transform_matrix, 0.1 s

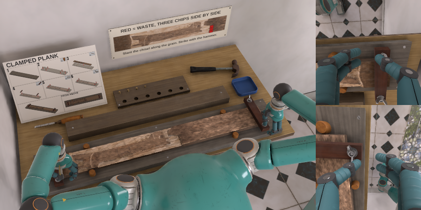R 275 -454 78, 2 -1 -100, -100 -8 -2, 27, tips 0 -23 146, 12 21 146, -12 22 146. L 299 435 78, -1 1 -100, 11 99 1, 26, tips 0 21 146, 12 -22 147, -12 -22 146. Base. Camera -489 307 1376, 61 -20 -77, -30 -95 0
right matrix: 0.083 -0.996 0.018 0.275 -0.997 -0.083 -0.005 -0.454 0.007 -0.017 -1.000 0.078; gripper: 0.027; thumb: 0.000 -0.023 0.146; index: 0.012 0.021 0.146; middle: -0.012 0.022 0.146
left matrix: -0.994 0.111 -0.013 0.299 0.111 0.994 0.009 0.435 0.014 0.008 -1.000 0.078; gripper: 0.026; thumb: 0.000 0.021 0.146; index: 0.012 -0.022 0.147; middle: -0.012 -0.022 0.146
base: 0.000 0.000 0.000

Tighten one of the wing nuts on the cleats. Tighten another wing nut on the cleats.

right matrix: 0.100 -0.995 0.013 0.299 -0.995 -0.100 -0.005 -0.460 0.006 -0.012 -1.000 0.083; gripper: 0.025; thumb: 0.000 -0.020 0.145; index: 0.012 0.019 0.146; middle: -0.012 0.021 0.146
left matrix: -0.996 0.092 -0.014 0.310 0.092 0.996 0.008 0.457 0.015 0.007 -1.000 0.084; gripper: 0.020; thumb: 0.000 0.019 0.145; index: 0.012 -0.018 0.146; middle: -0.012 -0.019 0.146
